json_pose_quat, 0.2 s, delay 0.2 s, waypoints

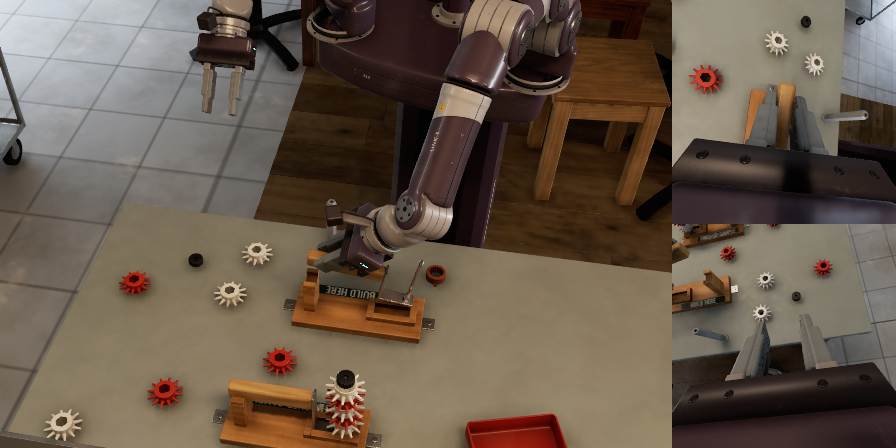R 351 -286 1105, 67 18 -72, 26 -97 0, 36. L 526 1 1022, -3 -68 -73, -95 -21 24, 19. Base. Camera 1347 386 2001, -65 -29 -71, -42 91 1
{"right": {"position": [0.351, -0.286, 1.105], "rotation": [0.049, -0.920, -0.120, -0.369], "gripper": 0.036}, "left": {"position": [0.526, 0.001, 1.022], "rotation": [0.305, 0.752, -0.548, 0.204], "gripper": 0.019}, "base": [0.000, 0.000, 0.000]}

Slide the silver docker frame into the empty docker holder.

{"right": {"position": [0.352, -0.290, 1.105], "rotation": [0.052, -0.922, -0.119, -0.364]}, "left": {"position": [0.528, -0.002, 1.022], "rotation": [0.302, 0.751, -0.551, 0.204], "gripper": 0.000}, "base": [0.000, -0.001, -0.001]}
